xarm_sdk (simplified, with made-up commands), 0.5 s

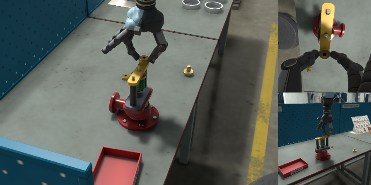R 693 199 226, 1 0 -100, 99 12 1, 29, tips 0 -27 176, 30 125 157, 0 25 178, -30 125 157. Camera 277 1169 881, 32 -72 -61, -91 -42 1
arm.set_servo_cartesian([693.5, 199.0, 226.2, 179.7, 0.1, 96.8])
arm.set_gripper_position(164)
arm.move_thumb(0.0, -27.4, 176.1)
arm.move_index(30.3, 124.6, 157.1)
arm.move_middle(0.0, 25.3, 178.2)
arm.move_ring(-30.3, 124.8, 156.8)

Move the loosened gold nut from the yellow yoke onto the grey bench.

arm.set_servo_cartesian([693.6, 198.4, 229.7, 179.7, 0.2, 120.5])
arm.set_gripper_position(64)
arm.move_thumb(0.0, -16.6, 173.2)
arm.move_index(30.3, 115.5, 165.2)
arm.move_middle(0.0, 9.7, 173.3)
arm.move_ring(-30.3, 117.8, 162.8)
